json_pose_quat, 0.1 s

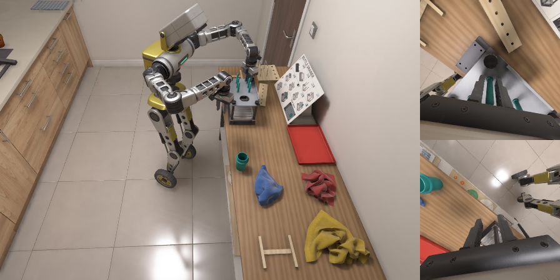R 430 -142 228, 0 0 -100, -99 13 0, 33. L 455 221 193, 0 0 -100, 84 -54 0, 23. Base. Camera 825 -1172 1238, -27 60 -76, 90 44 3
{"right": {"position": [0.430, -0.142, 0.228], "rotation": [0.001, 0.658, -0.753, 0.001], "gripper": 0.033}, "left": {"position": [0.455, 0.221, 0.193], "rotation": [0.002, -0.879, -0.477, -0.001], "gripper": 0.023}, "base": [0.000, 0.000, 0.000]}

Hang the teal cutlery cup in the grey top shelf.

{"left": {"position": [0.455, 0.221, 0.203], "rotation": [0.001, -0.879, -0.477, -0.001]}}
